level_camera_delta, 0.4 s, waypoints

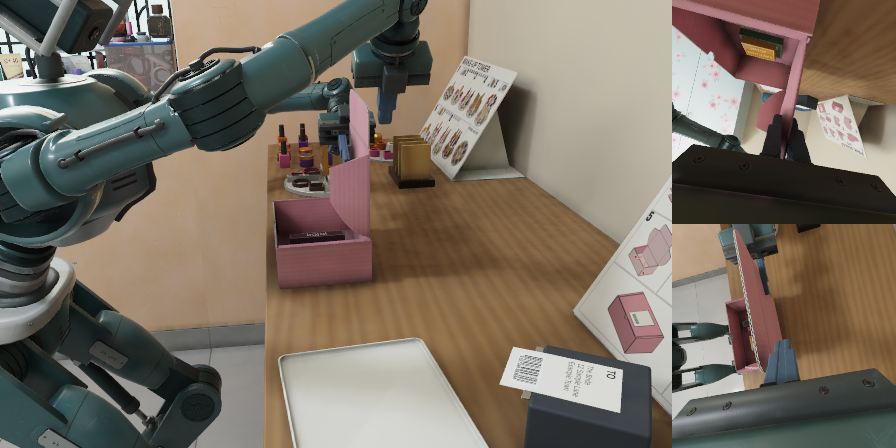R 73 185 944, -5 86 50, 99 0 10, 0. L 22 295 1091, 8 42 -90, 100 0 9, 8. Base. Camera 1259, -1 36 93, 100 3 0

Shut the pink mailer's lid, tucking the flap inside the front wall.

R464499546476501497513 L500500500500500500492 B500500500
